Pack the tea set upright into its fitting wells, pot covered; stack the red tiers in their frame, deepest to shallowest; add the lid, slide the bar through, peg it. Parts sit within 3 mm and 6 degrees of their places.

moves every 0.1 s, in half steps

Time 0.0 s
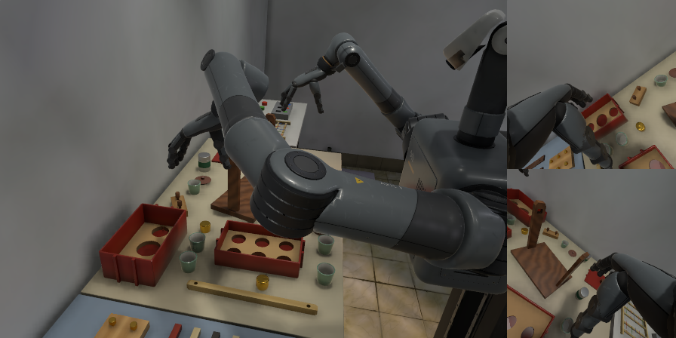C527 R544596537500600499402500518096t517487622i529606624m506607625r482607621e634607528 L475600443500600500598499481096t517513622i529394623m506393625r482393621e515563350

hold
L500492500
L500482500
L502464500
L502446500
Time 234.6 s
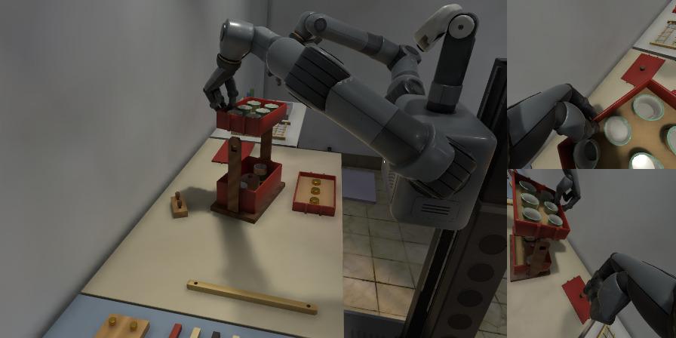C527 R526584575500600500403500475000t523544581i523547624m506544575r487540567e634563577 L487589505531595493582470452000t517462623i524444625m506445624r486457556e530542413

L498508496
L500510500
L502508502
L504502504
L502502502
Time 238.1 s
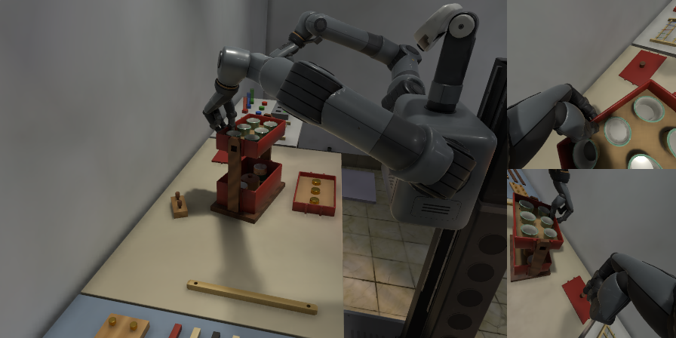C527 R526584574500600500403500475000t523544581i523547624m506544575r487540567e634562577 L487605505534594499582470451000t517461623i524444625m506445624r486457556e526548409

L500548498
L500552500
L502554500e494514503
L502552500
L502550498
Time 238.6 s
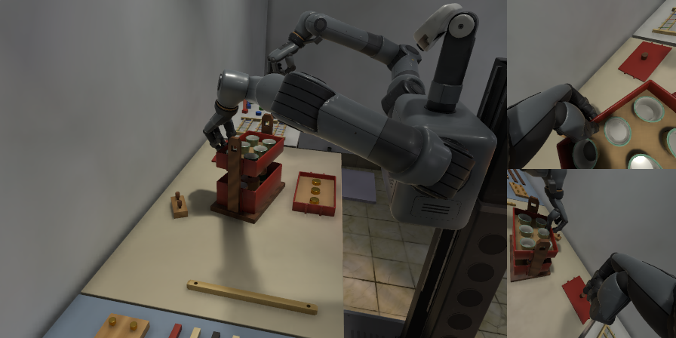C527 R526584574500600500403500475000t523544581i523547624m506544575r487540567e634562577 L487620505534594499582470451000t517461623i524444624m506445624r486457556e524552409

L502546498
L500536498
L500528500t503475489i499514494m500511495
L502520500
hold
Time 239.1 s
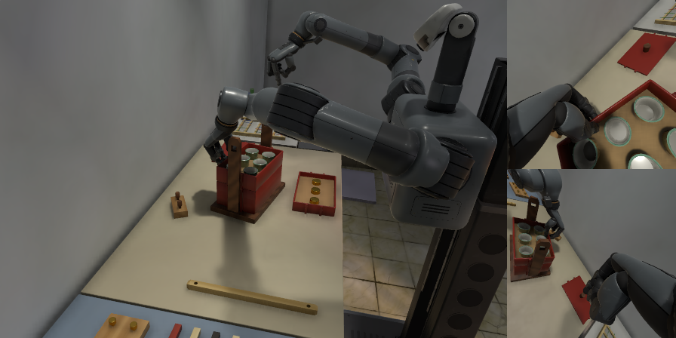C527 R526584574500600500403500475000t523544581i523547624m506544575r487540567e634562577 L487631505534594499582470451000t517462623i524445624m506445624r486457556e522557409

hold
L500502500
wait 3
Lt501487495i499507497m500506497
Lt500499500i500500501m500500501
L500500500t500501500i500499500m500499500
L502500498500500500500t500501500i500498500m500498500
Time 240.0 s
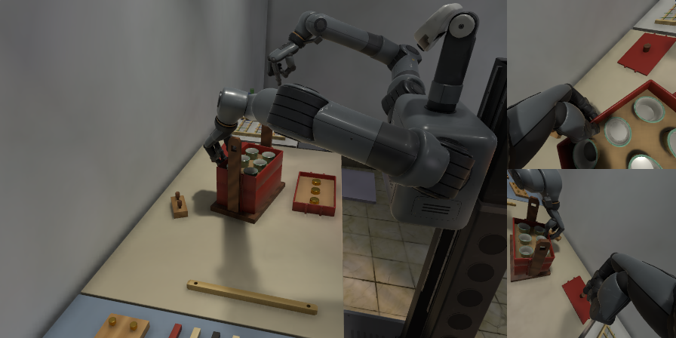C527 R526584574500600500403500475000t523544581i523547624m506544575r487540567e634562577 L487631505534594499582470451003t517464624i524444625m506444625r486457556e522557409

Lt500501499i500498499m500498499
Lt500502500i500497500m500497500
L500500500t500507500i501492500m500492500r500502504
Lr500503506
Li500496500m500495500r500503507
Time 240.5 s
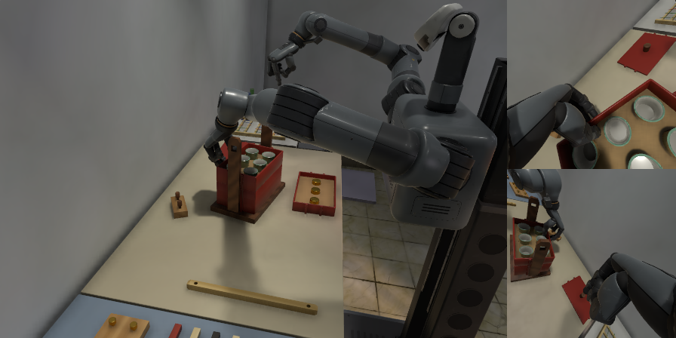C527 R526584574500600500403500475000t523544581i523547624m506544575r487540567e634562577 L487631505534594499582470451018t516470624i525435625m506436624r487459561e522557409

Lm500499500r500501506
L500496500r500500504
L500484500
R500500500 L500466500r500500501e508480499
L502438500r500500501
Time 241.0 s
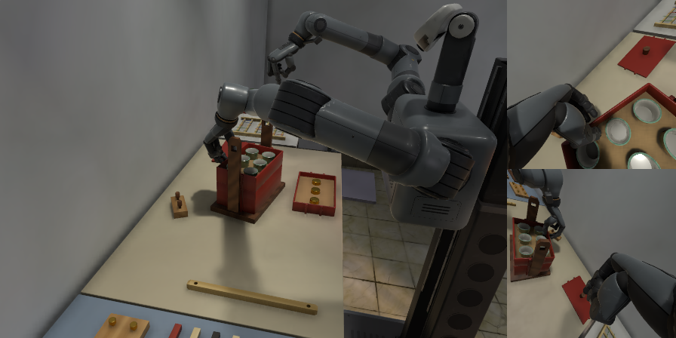C527 R526584574500600500403500475000t523544581i523547624m506544575r487540567e634562577 L487627505534594500582470451019t516471623i525435625m506435624r487460566e523555409

L506416499t500503500i500497500m500497500
L510416499500510500500
L512426501498522500500
L512438503498530500500
L514446503498534502500e506488503
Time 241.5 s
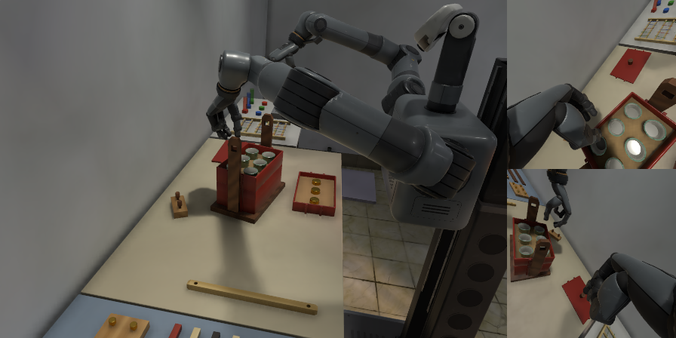C527 R526584574500600500403500475000t523544581i523547624m506544575r487540567e634563577 L490605505533594493572471438025t516474623i525432625m506432625r487460567e525550408

L516450503498536502500e506488503
L520450502500536502500
L524456502500536500500
L526460502498536500500
L530468501498536502500
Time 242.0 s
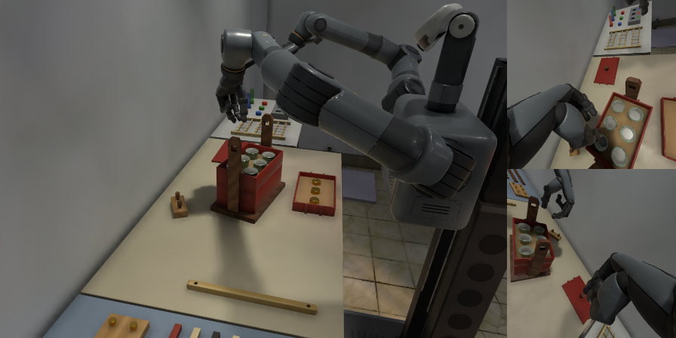C527 R526584574500600500403500475000t523544581i523547624m506544575r487540567e634562577 L496593505526595482547471417025t516474623i525432625m506432625r487460567e526548409

L534472503498536502500
L538478503500536502500
L542484502500536500500e502498502
L546488500500536500500e502496502
L552492501500536502500e502498500
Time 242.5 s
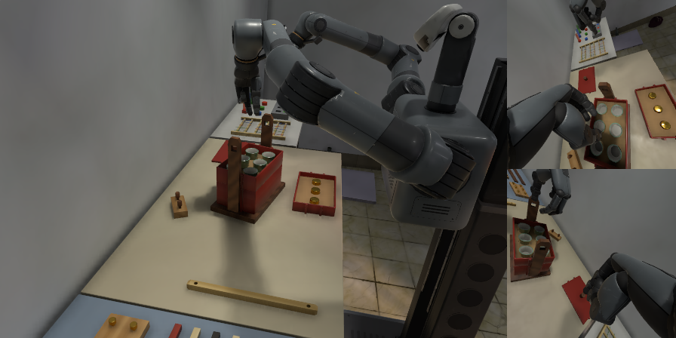C527 R526584574500600500403500475000t523544581i523547624m506544575r487540567e634563577 L507588506517595475516472405025t516474623i525432625m506432625r487460567e526547409

L552498501500536502500e500502500
L554500503500536502500e498502502
L554502503500536502500e498504500
L552506501500536500500e496508504
L550508502500536500500e497508506
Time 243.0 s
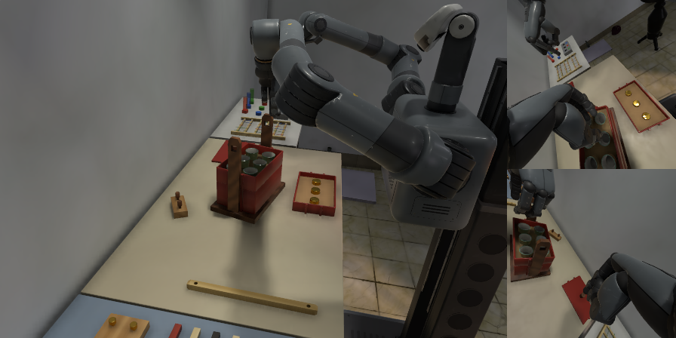C527 R526584574500600500403500475000t523544581i523547624m506544575r487540567e634563577 L521589506505596471483472405025t516474623i525432625m506432625r487460567e526548410

L548510502500536502500e499506506
L550514502500536502500
L550518500500536500500
L546520500502536500500
L542520500502532500500
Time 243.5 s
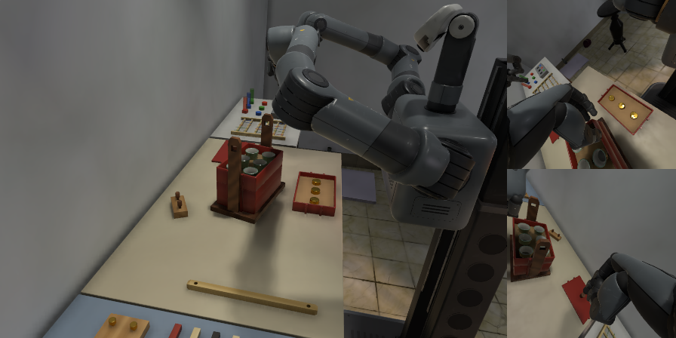C527 R526584574500600500403500475000t523544581i523547624m506544575r487540567e634563577 L534593506494596473452473416025t516474623i525432625m506432625r487460567e525551412

L524512500502520500500
L508504499
hold
hold
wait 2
L518512500500516500500
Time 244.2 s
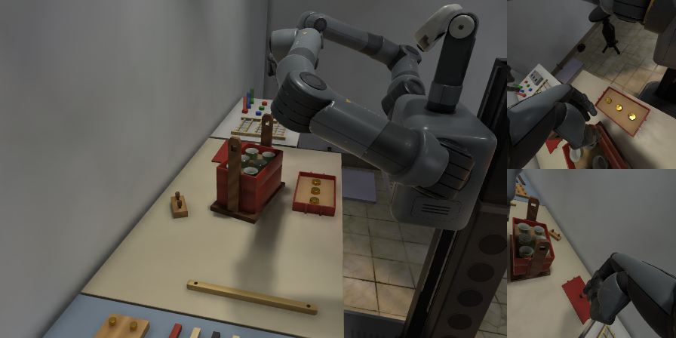C527 R526584574500600500403500475000t523544581i523547624m506544575r487540567e634563577 L537594506492596474447474419025t516474623i525432625m506432625r487460567e524553412

L536526501500532500500e497510512
L542534500502536500500
L542536500502536500500
L540536499502536500500
L538534501502536502500
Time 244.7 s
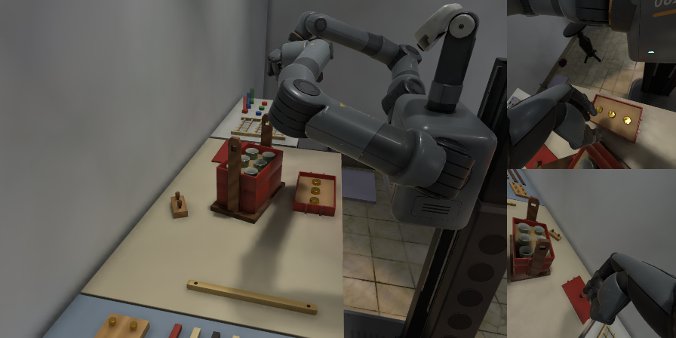C527 R526584574500600500403500475000t523544581i523547624m506544575r487540567e634562577 L547603507484597479424475440025t516474623i525432625m506432625r487460567e523558417

L538536501502536502500
L540536501502536500500e500518520
L540536499502536500500e500518518
L540536499502536500500e500518520
L540536499502536500500
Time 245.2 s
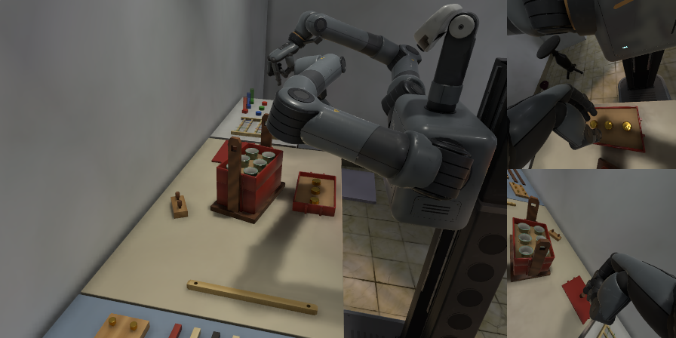C527 R526584574500600500403500475000t523544581i523547624m506544575r487540567e634562577 L557612507478597487409475466025t516474623i525432625m506432625r487460567e523563423

L538536499502536500500
L536536499502536500500
L536538499502536500500
L532538499502534500500
L528542500502534500500
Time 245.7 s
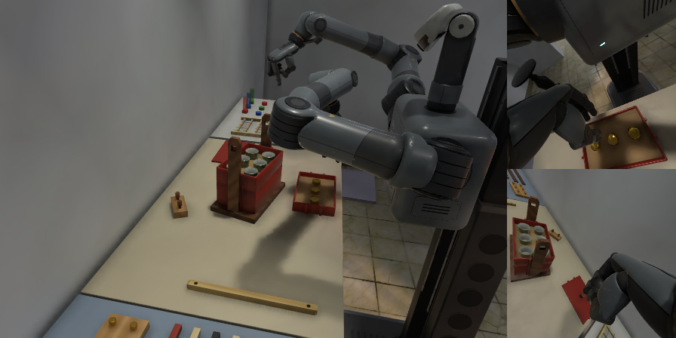C527 R526584574500600500403500475000t523544581i523547624m506544575r487540567e634562577 L568624507475597499403475502025t516474623i525432625m506432625r487460567e523570430

L526548500502532500500e506518522
L526556500502528500500
L522570500502516502500
L518580498
L510568499
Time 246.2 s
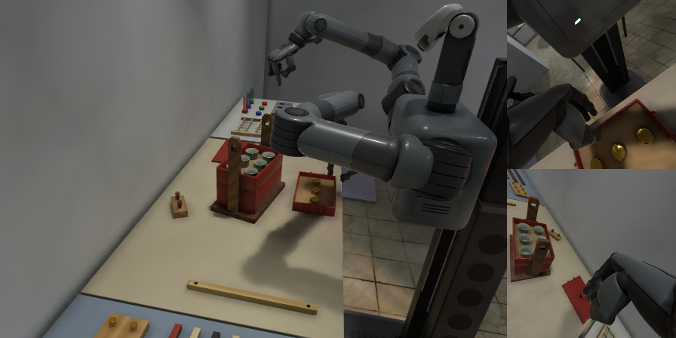C527 R526584575500600500403500475000t523544581i523547624m506544575r487540567e634562577 L574641507475597505406475521025t516474623i525432625m506432625r487460567e525577435

L504546500e500518502
Re500502500 L502522500e500504500
Le500500500
hold
hold
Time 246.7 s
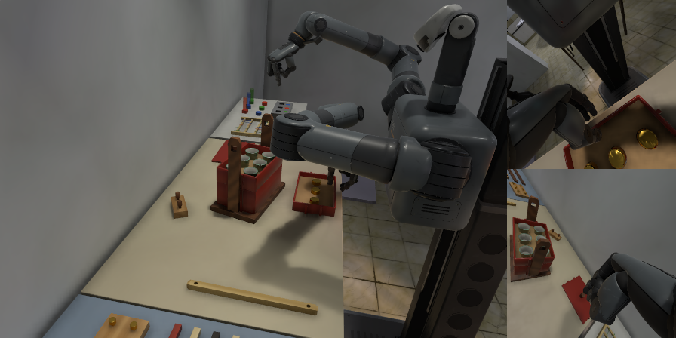C527 R526584575500600500403500475000t523544581i523547624m506544575r487540567e634563577 L575647507475597505405475521025t516474623i525432625m506432625r487460567e525579436

L500500498
hold
hold
hold
L498514500
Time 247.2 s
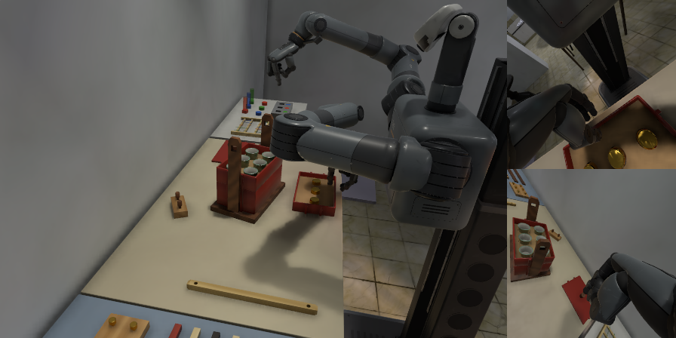C527 R526584574500600500403500475000t523544581i523547624m506544575r487540567e634563577 L575648507475597505405475520025t516474623i525432625m506432625r487460567e525579435

L498528500500500498500t500497500i500503500m500503500
L500534500t500494500i500505500m500505500
L500532498m500505500
L500518498t500495500i500505500m500505500
Lt500496500i500505500m500505500
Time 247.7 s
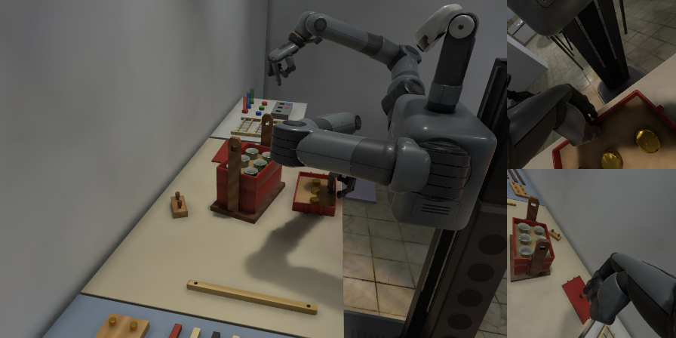C527 R526584574500600500403500475000t523544581i523547624m506544575r487540567e634563577 L574655507476597505405476521012t516468624i525438625m506439625r487460567e525583436

Lt500496500i500505500m500505500
Lt500496500i499505500m500505500
Lt500496500i499506500m500505500
Lt500496500i499506500m500505500
Lt501496499i500503499m500502499
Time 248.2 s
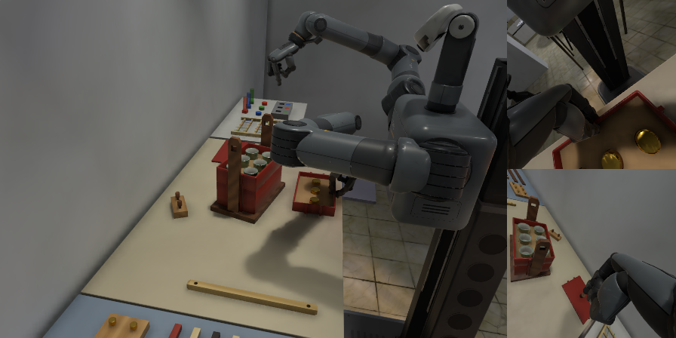C527 R526584574500600500403500475000t523544581i523547624m506544575r487540567e634563577 L575655507476597505405476521003t516464624i524445626m506445625r487460567e525583436

Lt502485494i499507496m500506496r500500498
Lt503476490i499511495m500510494r500500497
Lt504474488i499513494m500512493
Lm500512494r500500497
Lt504475489r500500497
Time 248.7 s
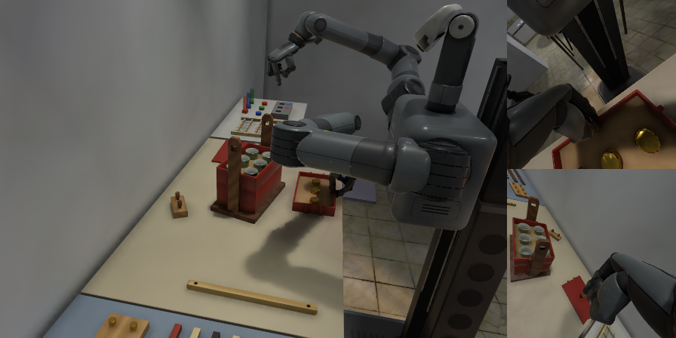C527 R526584574500600500403500475000t523544581i523547624m506544575r487540567e634563577 L574655507476597505405476521000t516462623i524445624m506445624r487460563e525583436

hold
Li499513495r500500497
L500496500
L500482500
L500462500r500499498e500474500
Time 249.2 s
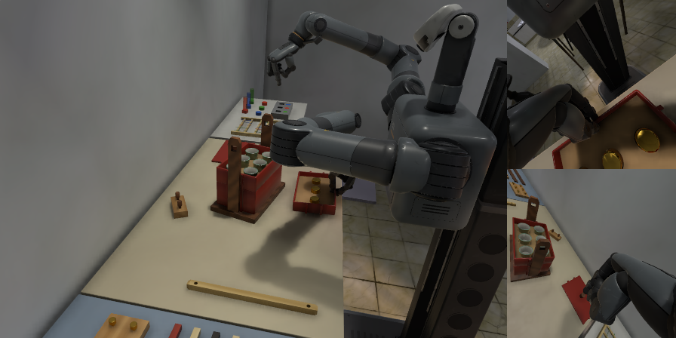C527 R526584575500600500403500475000t523544581i523547624m506544575r487540567e634563577 L574652507476597505405476521000t516462623i524445625m506445624r487460559e525583436

L500436500
L498410500
L496400500500498502500r500499499
L494404501500494502500
L494420501500482500500e499460486
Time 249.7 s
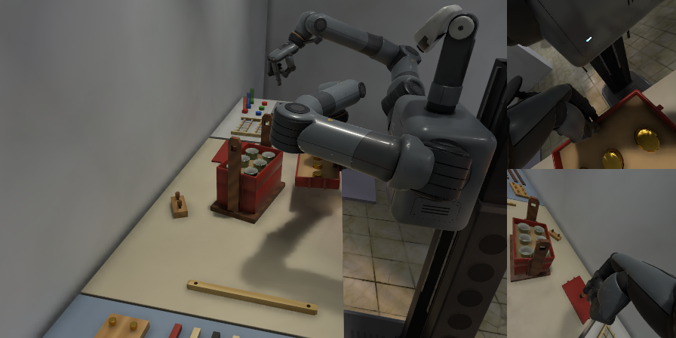C527 R526584574500600500403500475000t523544581i523547624m506544575r487540567e634563577 L573629507476597505404476517000t516462623i524445625m506445624r487458557e525573433

L494438501500468500500
L494446503498464502500
L494446503498464502500
L492444503500462500500
L492446501500462500500
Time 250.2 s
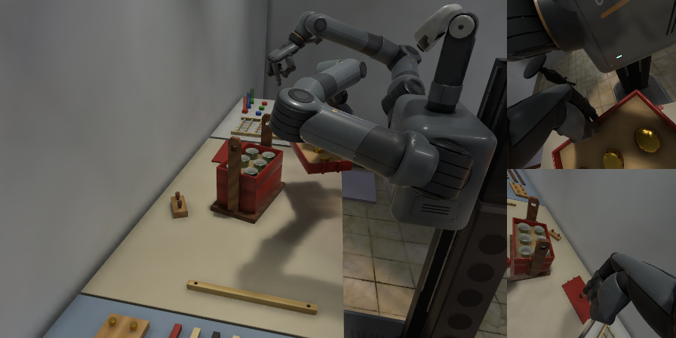C527 R526584575500600500403500475000t523544581i523547624m506544575r487540567e634563577 L572615508476597496404476487000t516462623i524445625m506445624r487458557e524564428

L492446501500464502500e504460478
L490446501500464502500e506458479
L490444501500464502500e506462479
L490446501500464500500e506466479
L488448501500464500500
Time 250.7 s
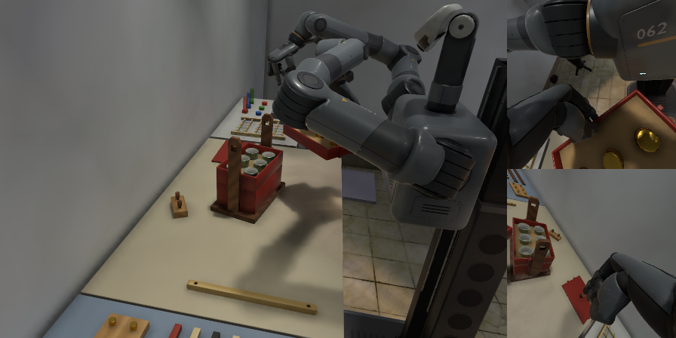C527 R526584574500600500403500475000t523544581i523547624m506544575r487540567e634563577 L569599508479597487416475451000t516462623i524445625m506445624r487458557e525555422

L486450503500464502500
L482454504500462502500
L478460502500464502500
L472466500500464500500
L468470501500464500500e510474479
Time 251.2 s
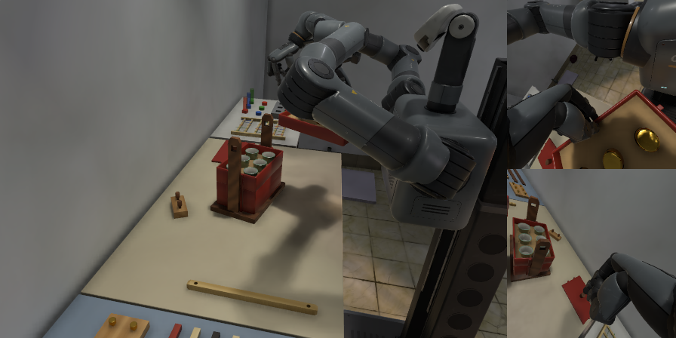C527 R526584574500600500403500475000t523544581i523547624m506544575r487540567e634563577 L562588508485597481439475425000t516462623i524445625m506445624r487458557e527547417

L464476503498464502500e510474479
L460478503498464502500e508478481
L458484504500464500500e506484481
L456490502500466500500
L472494500500478502500
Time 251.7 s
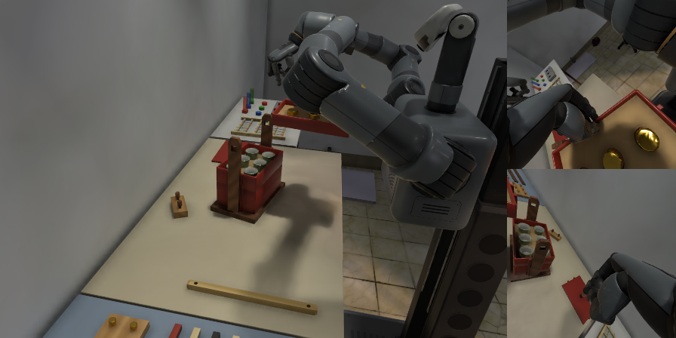C527 R526584574500600500403500475000t523544581i523547624m506544575r487540567e634563577 L551584509492597476466475409000t516462623i524445625m506445624r487458557e529542412

hold
hold
L502498500
L496498500498498500500
L476498500498484500500
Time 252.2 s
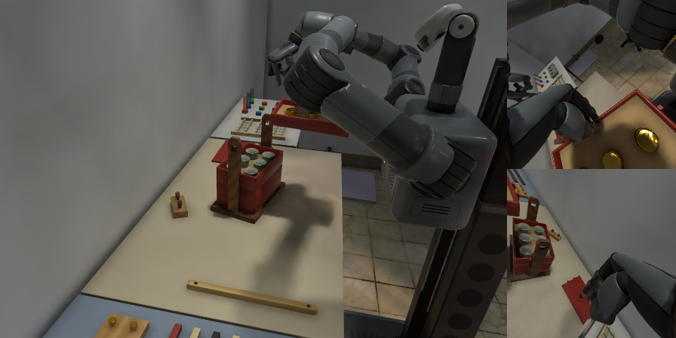C527 R526584574500600500403500475000t523544581i523547624m506544575r487540567e634563577 L550583509492597476470475408000t516462623i524445625m506445624r487458557e529542411

L456498502500470500500
L446498503500464500500
L444498503500464500500e505490492
L444498503500464500500e507488493
L446500503498464502500e506492495
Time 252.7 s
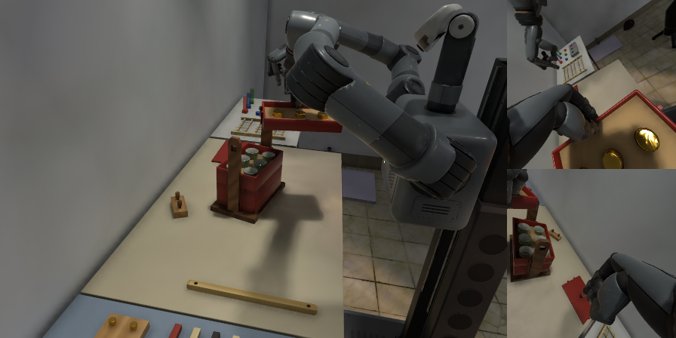C527 R526584574500600500403500475000t523544581i523547624m506544575r487540567e634563577 L535584510501597475502475403000t516462623i524445625m506445624r487458557e530540409

L444500503498464502500e504494498
L444500503500464500500e504492500
L444500501500462500500e504494502
L446500501500464502500e504494504
L446500503500464502500e505494508
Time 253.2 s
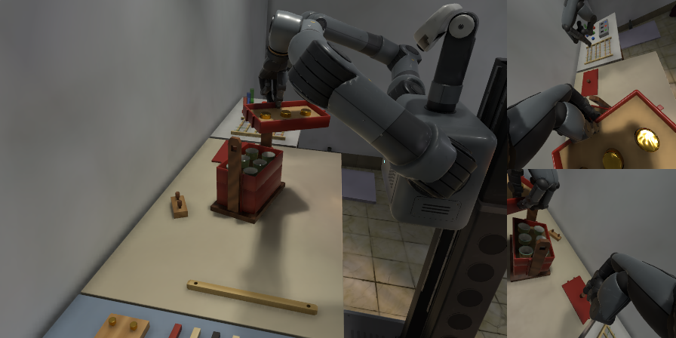C527 R526584574500600500403500475000t523544581i523547624m506544575r487540567e634562577 L520584511509597477536475410000t516462623i524445625m506445624r487458557e531539409

L446502503498464500500e505496512
L446502503498464500500e503498514
L446502503500464500500e503498514
L446502501500464500500e503498516
L446502501500464502500e504500520
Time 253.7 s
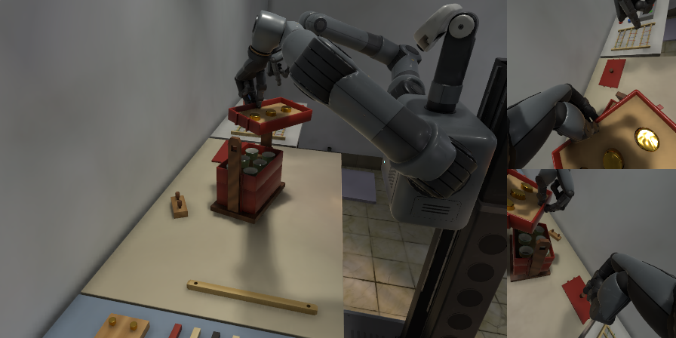C527 R526584574500600500403500475000t523544581i523547624m506544575r487540567e634563577 L505585512517597482565475428000t516462623i524445625m506445624r487458557e532538413

L444502503500462502500e504500524
L446502503500464500500e502502526
L450502500498466500500e504502526
L458506500498468500500
L472516500500480500500
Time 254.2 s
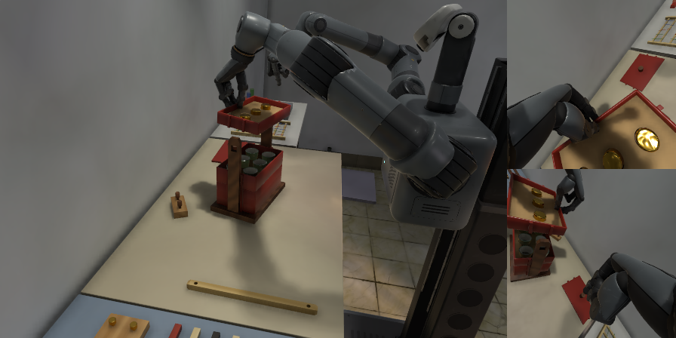C527 R526584575500600500403500475000t523544581i523547624m506544575r487540567e634563577 L491587512522597488585475453000t516462623i524445625m506445624r487458557e533539419

L484522499500492500500
L494516499
hold
Lt503474489i499514494m500510495r500499499
hold
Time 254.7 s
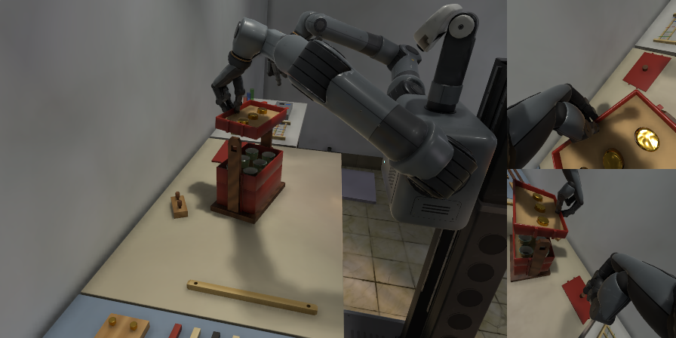C527 R526584574500600500403500475000t523544581i523547624m506544575r487540567e634563577 L490590512522597488585475454000t516462623i524445625m506445624r486457557e532541420

hold
hold
L500500500500498496500
L498502500499496492500
L498504502499498490500
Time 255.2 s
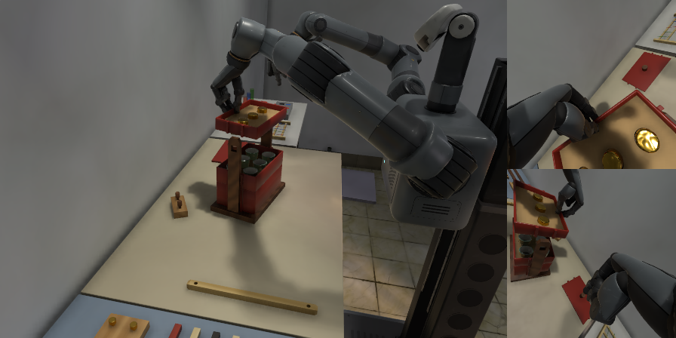C527 R526584574500600500403500475000t523544581i523547624m506544575r487540567e634563577 L490590513525596488585472456000t516462623i524445625m506445624r486457556e532541421

L498504500497498490500
hold
hold
L502500500
L502504500
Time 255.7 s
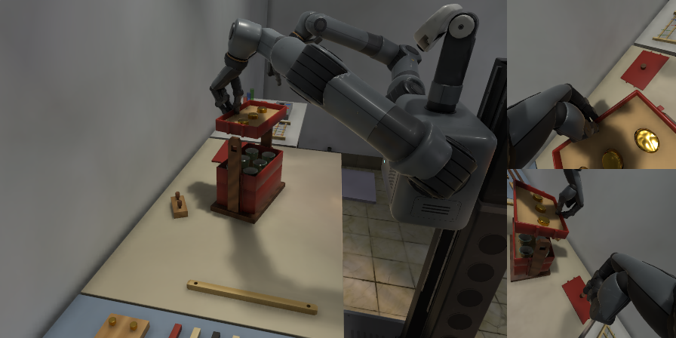C527 R526584574500600500403500475000t523544581i523547624m506544575r487540567e634563577 L490591513528595488585469456000t516462623i524445625m506445624r486457556e531543422

L500510498
L500514498
L500520500
L500522500
L500516500
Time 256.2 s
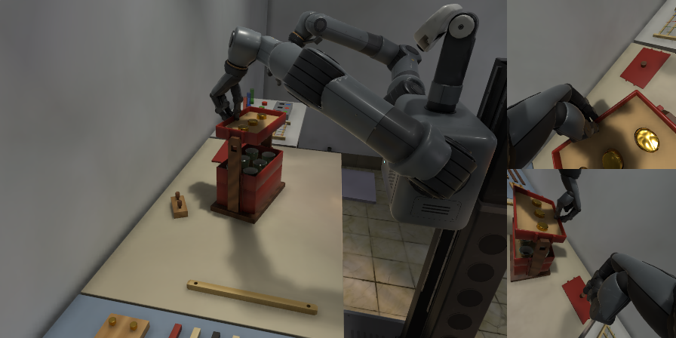C527 R526584574500600500403500475000t523544581i523547624m506544575r487540567e634563577 L490597513528595487585469456000t516462623i524445625m506445624r486457556e530544422

hold
hold
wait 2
L502502498
L504506498502500500500
L502510498e502496496
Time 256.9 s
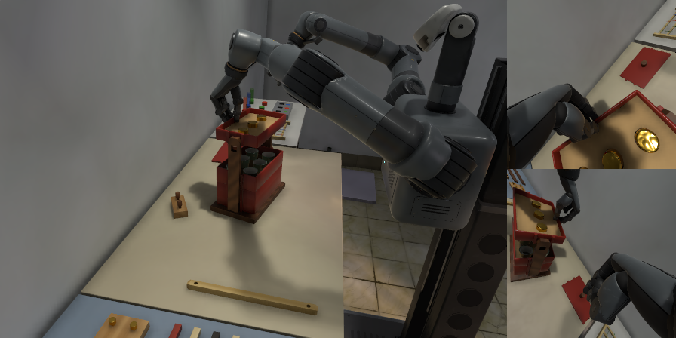C527 R526584575500600500403500475000t523544581i523547624m506544575r487540567e634563577 L490598513528595488585470456000t516462623i524445625m506445624r486457556e530544421

L500510500
hold
L502500500
hold
hold
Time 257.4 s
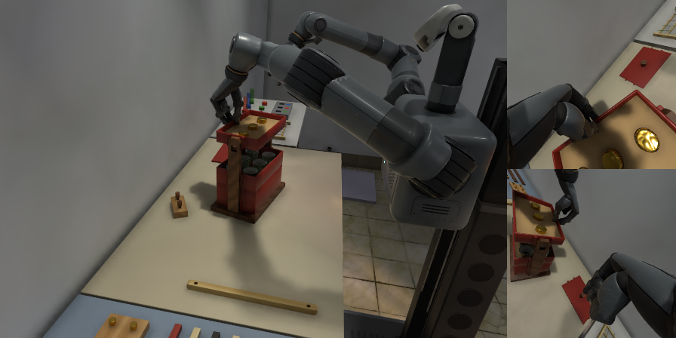C527 R526584574500600500403500475000t523544581i523547624m506544575r487540567e634563577 L490599513528595489585470456000t516462623i524445625m506445624r486457556e530544421

hold
L500506500498498500500
L500514498
L500518498498500500500
L500518498
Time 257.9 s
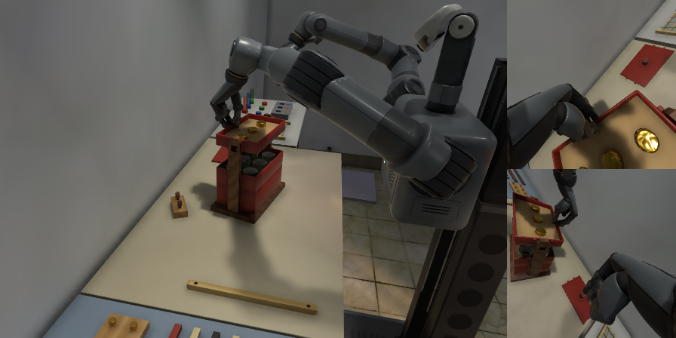C527 R526584574500600500403500475000t523544581i523547624m506544575r487540567e634563577 L490603512527595488585470457000t516462623i524445625m506445624r486457556e530545421

L502512500
hold
hold
hold
Lt505474488
hold
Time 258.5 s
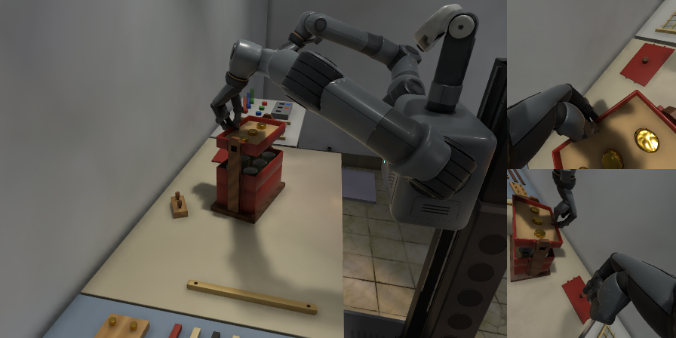C527 R526584574500600500403500475000t523544581i523547624m506544575r487540567e634563577 L490604513527595488585470457000t516462623i524445625m506445624r486457556e529545421

hold
L500508500
L500518500
L500526500
L500528500
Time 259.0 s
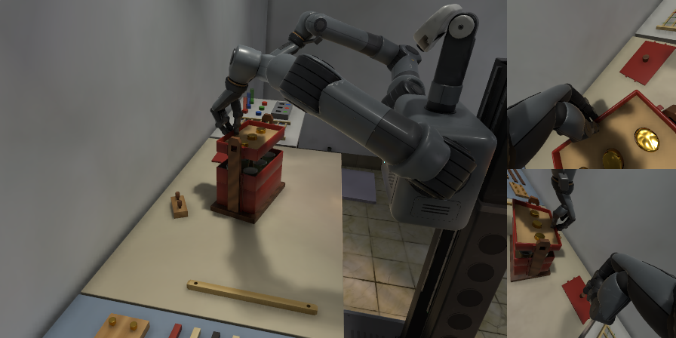C527 R526584574500600500403500475000t523544581i523547624m506544575r487540567e634563577 L490607513527595488585470457000t516462623i524445625m506445624r486457556e529547421

L500526500
L500520500
L502512498
hold
L500498498
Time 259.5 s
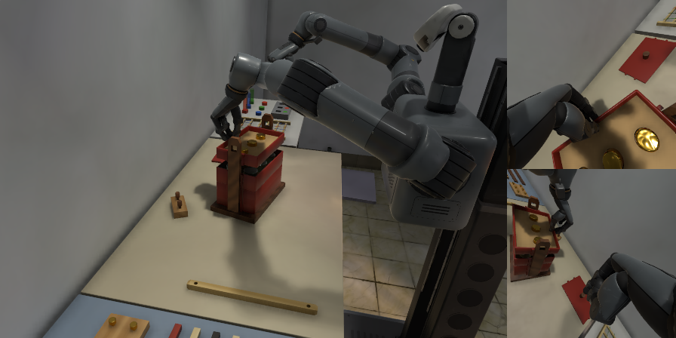C527 R526584574500600500403500475000t523544581i523547624m506544575r487540567e634563577 L490612513527595488585470457000t516462623i524445625m506445624r486457556e528549421

hold
hold
L500508500
L500516500
L500522498e500502500
L500522498502500498500
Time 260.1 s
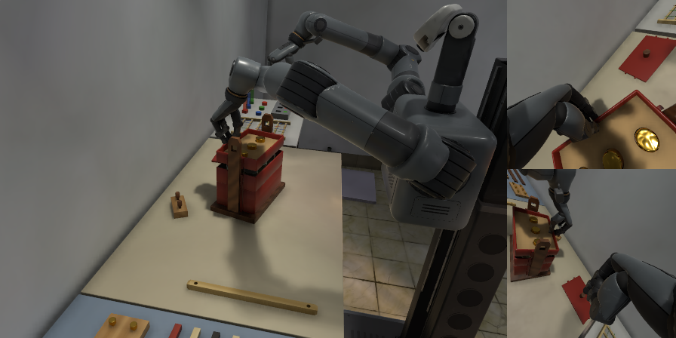C527 R526584574500600500403500475000t523544581i523547624m506544575r487540567e634563577 L490616512527595488585470457000t516462623i524445625m506445624r486457556e527549421

L502520500
L500518498
L500510498
hold
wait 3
Rt500501502i500503501
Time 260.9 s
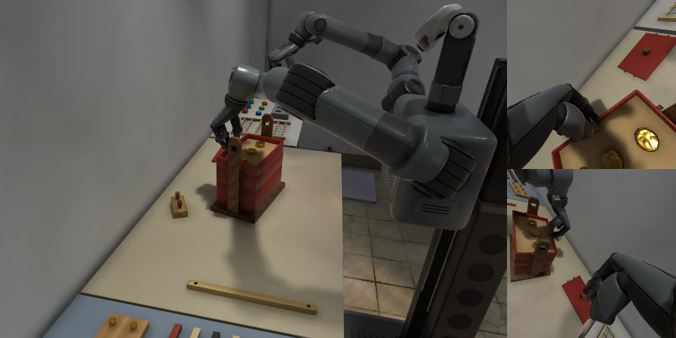C527 R526584574500600500403500475000t523544581i523547624m506544575r487540567e634563577 L490620512528595489585470457000t517462623i524445625m506445624r486457556e527551421

Rt499499515i501513503m500501511
Rt496482536i503534504m500510531
Rt494454540i505551500m500538546
Rt495448525i504542498m500560536
Rm500552517
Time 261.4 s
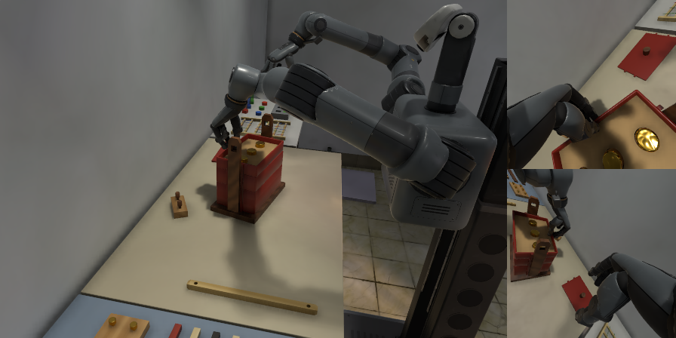C527 R526584574500600500403500475076t517499624i528595627m506589625r487540567e634563577 L490620512528595489585470457000t517462623i524445625m506445624r486457556e527551421

Rt499481498i501514496m500526501
Rm500510499
Rt500496499
Lt503474488m500509496
Lt502486495i499507497m500505498
Lt501500500i500501500m500501500
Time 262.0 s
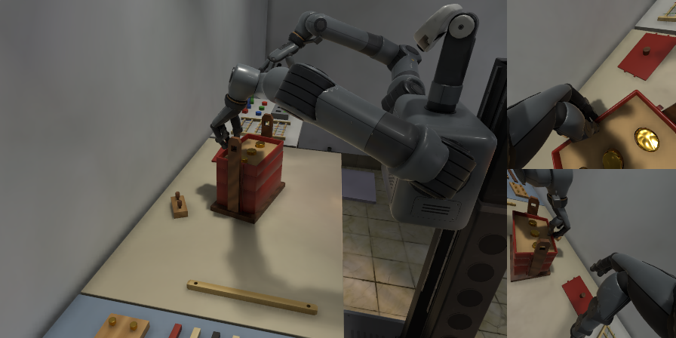C527 R526584574500600500403500475096t517487622i529605624m506607624r487540567e634563577 L490619512528595489585470457001t516462623i524445625m506445624r486457556e527551421

Lt500501500i500499500m500499500
Lt500501500i500498500m500498500
Lt500501500i500498500m500497500
Lt500502500i500497500m500497500
L500498500t500507500i501491500m500492500r500501504
Li501493500m500494500r500501505
